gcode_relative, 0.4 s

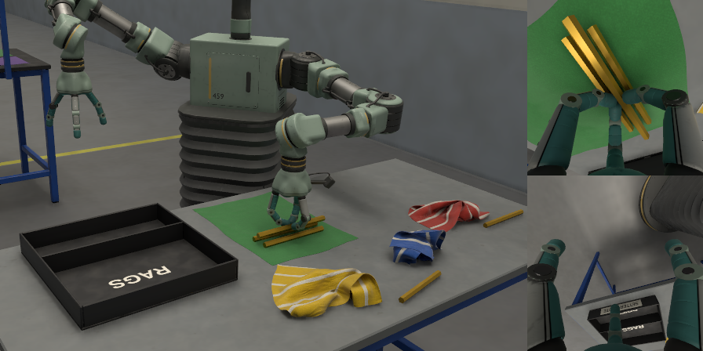R 414 -347 190, 0 0 -100, 0 100 0, 142, tips 0 -82 147, 71 41 147, -71 41 147. L 522 273 26, 0 0 -100, 66 75 0, 6, tips 0 20 133, 5 -3 135, -6 -3 134. Base. Camera 1883 512 655, -92 -21 -34, -24 97 4

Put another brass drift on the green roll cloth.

T2 G91 G1 X-1.8 Y-0.3 Z-3.1 A0.0 B0.0 C0.0 S2.1
